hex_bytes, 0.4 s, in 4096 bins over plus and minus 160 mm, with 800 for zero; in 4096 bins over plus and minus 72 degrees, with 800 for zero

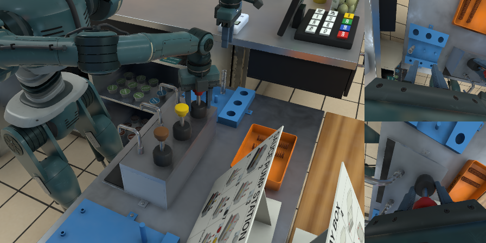R 41 610 820, 1 100 -1, 98 -1 21, 50. L 142 506 1032, -1 100 0, -42 -1 -91, 34. Base. Camera 1567, -1 63 77, 100 1 0

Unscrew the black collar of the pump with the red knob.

8027FB7FB8047FD2ADA3A800800800800800800B03800800800
